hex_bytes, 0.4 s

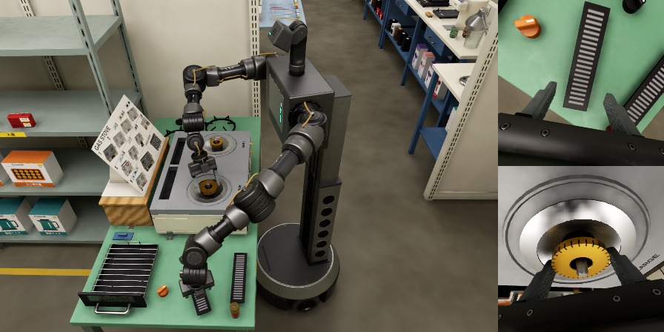R -215 1081 1127, 20 91 -36, 89 -1 46, 80. L -225 1178 689, -11 96 27, 93 0 37, 74. Base. Camera 2120, -2 65 76, 100 4 0

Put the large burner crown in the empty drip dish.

80D7FF8058008008002B980080080080080080053C800800800
